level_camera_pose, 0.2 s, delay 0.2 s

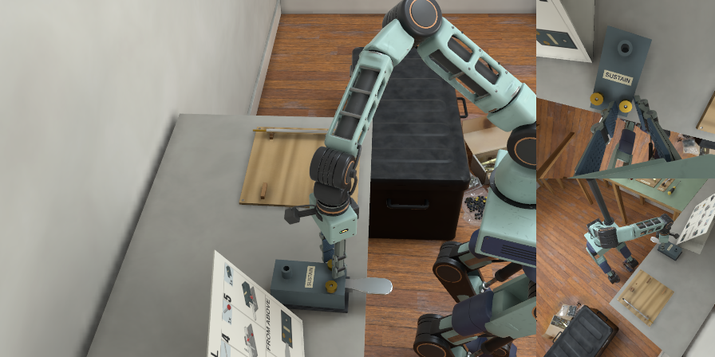R 49 1051 787, -1 100 -1, -38 0 92, 36. Base. Camera 1957, -6 71 71, 100 9 0
R512763447499600499462500592036 B500500500

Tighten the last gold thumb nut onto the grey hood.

R512756447499600499462500593036
